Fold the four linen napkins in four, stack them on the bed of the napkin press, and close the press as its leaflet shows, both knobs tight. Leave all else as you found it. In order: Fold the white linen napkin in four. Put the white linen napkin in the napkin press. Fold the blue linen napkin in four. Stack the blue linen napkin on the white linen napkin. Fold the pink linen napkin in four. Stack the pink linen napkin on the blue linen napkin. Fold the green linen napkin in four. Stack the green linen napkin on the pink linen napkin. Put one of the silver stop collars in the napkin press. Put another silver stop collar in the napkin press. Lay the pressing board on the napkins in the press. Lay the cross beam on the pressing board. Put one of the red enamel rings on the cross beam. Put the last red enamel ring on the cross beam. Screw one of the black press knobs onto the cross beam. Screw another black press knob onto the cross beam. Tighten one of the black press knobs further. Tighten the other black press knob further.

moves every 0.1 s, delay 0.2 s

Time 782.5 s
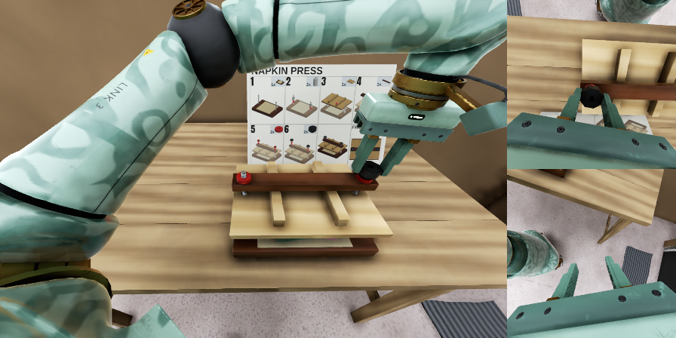C541 R597553225499591542586479547050e605542141 L552551311498600501403498523037e482506319 E534541

L499499500499517500500
L499499500500505500500
hold
L500499500500500500500
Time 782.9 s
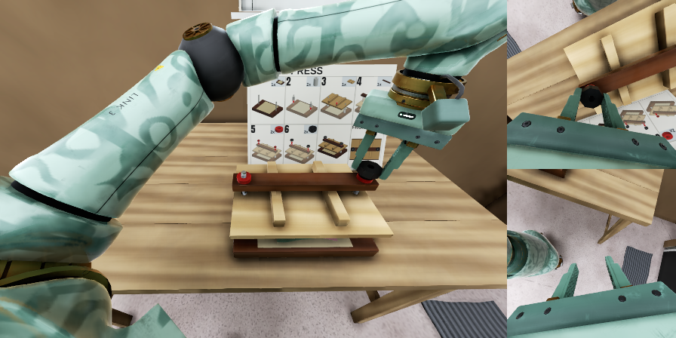C541 R597553225499591542586479547050e605542141 L552551311498600501420498560037e483511321 E534541

hold
hold
L500499500500500500519e502508502
Le502508502
hold
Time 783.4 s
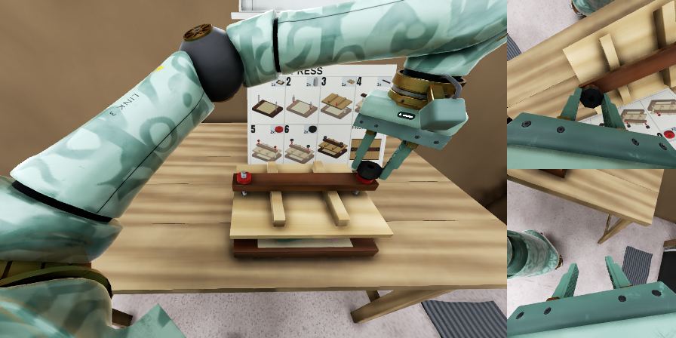C541 R597553225499591542586479547050e605542141 L552551311498600501421498561038e483512321 E534541

hold
L499500499
hold
hold
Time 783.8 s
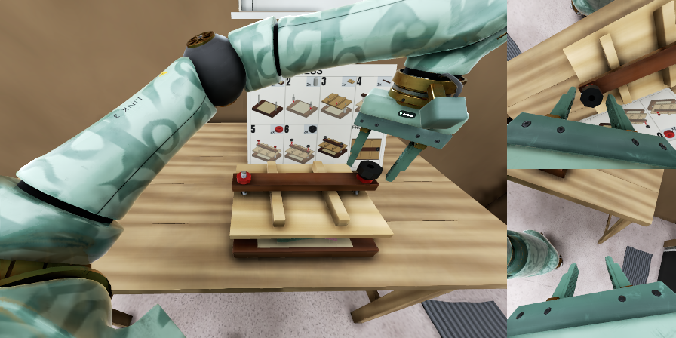C541 R597553225499591542586479547050e605542141 L553551311498600501421498561056e483513321 E534541

hold
L500496499
L500492499
L499488499
L499486500500499500500
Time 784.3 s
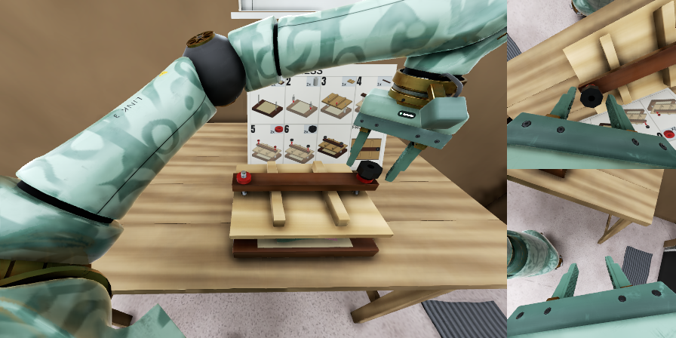C541 R597553225499591542586479547050e605542141 L553550310498600501421498561056e484512321 E534541

L499489500500496499500
L498493500500493499500
L493496502500489498500
L488497502500486497500
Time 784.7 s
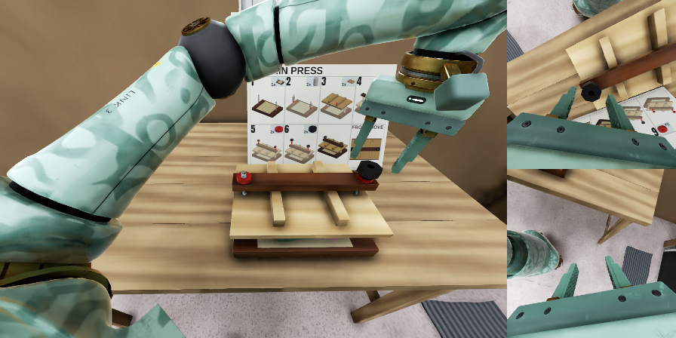C541 R597553225499591542586479547050e605542141 L552546311499600501418499557056e483508320 E534541

L482498504500484497500
L478498506500483497500
L475498507500484497500
L472498507500484497500
